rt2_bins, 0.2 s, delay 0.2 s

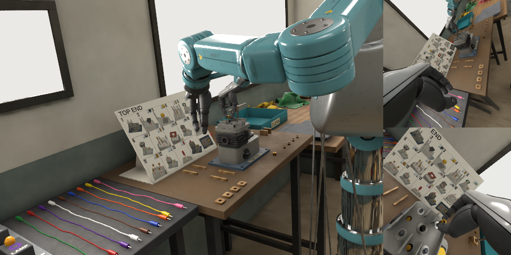R 468 -211 186, 0 0 -100, 96 -27 0, 2, tips 15 34 124, 16 57 125, 7 45 63. L 391 269 276, 0 0 -100, -57 82 0, 18, tips 15 -30 124, 21 -63 126, 4 -63 126. Base. Camera 85 1021 498, 39 -88 -26, -92 -38 -10

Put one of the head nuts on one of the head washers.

0 128 129 126 126 128 128 255 128 128 128 128 128 128 128 128 128 128 128 128 128 128 128 206 128 128 128 128 128 128 128 128 128 128 128 128
